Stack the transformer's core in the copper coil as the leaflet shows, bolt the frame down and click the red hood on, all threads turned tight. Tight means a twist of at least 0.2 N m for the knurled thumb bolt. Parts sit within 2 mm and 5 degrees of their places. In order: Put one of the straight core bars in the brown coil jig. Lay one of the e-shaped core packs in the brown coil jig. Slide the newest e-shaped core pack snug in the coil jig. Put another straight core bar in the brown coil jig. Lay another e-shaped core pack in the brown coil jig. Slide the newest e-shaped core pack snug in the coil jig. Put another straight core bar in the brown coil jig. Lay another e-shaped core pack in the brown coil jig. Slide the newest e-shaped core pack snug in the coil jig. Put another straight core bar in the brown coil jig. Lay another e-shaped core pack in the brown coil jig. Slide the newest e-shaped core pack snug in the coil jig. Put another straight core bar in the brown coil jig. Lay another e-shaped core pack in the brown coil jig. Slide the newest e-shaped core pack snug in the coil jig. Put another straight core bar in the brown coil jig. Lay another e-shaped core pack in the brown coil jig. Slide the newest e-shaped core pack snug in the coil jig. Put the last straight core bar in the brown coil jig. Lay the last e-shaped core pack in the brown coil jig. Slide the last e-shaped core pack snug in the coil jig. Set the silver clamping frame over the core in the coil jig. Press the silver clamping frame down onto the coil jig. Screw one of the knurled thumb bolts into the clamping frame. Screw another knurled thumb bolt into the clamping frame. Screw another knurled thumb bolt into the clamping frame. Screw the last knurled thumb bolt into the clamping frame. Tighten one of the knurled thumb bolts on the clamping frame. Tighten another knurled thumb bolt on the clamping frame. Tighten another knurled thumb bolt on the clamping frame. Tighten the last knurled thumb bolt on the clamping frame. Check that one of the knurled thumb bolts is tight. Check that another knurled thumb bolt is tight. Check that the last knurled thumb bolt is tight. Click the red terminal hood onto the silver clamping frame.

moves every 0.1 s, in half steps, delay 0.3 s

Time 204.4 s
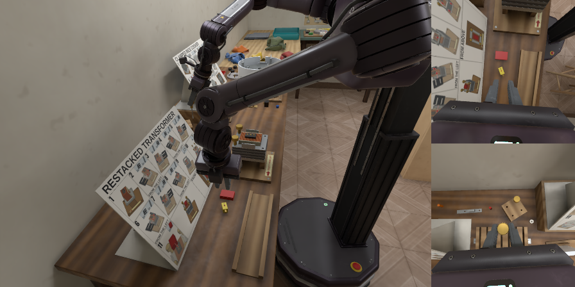C534 R470605485458590508517500598023e541513532 L499621377507596525597500475020e559516339

R602486464500490498500
R602486464500488498500
R601486460500488500500
R600488455500490500500
R596488444500490498500e483472446
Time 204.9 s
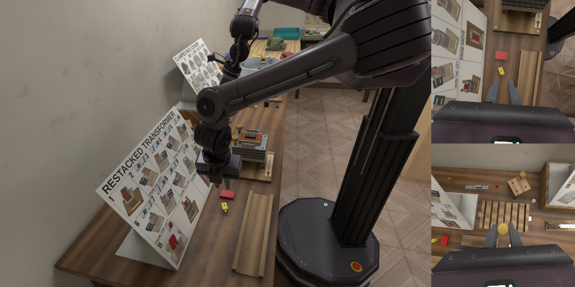C534 R498601475458591503508500600023e545508538 L500621377507596525597500475020e558516339

R589488437500490498500e484452422
R584488430500490500500e489444404
R580488427500492500500e492456399
R578492429500492500500e501460394
R569502435500492498500e504476403
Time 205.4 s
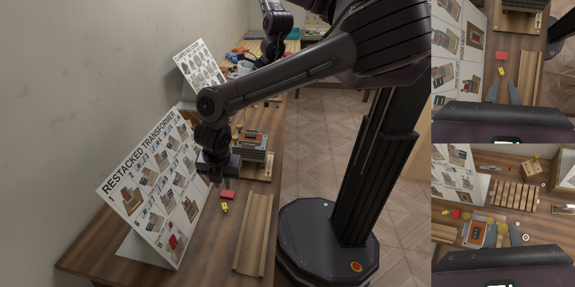C534 R524598460458591499498500600023e543501527 L499621378507597525597500475020e558516339

R544526461500494498500e496506434
R519546487498498500500e488528465
R504534501
hold
hold
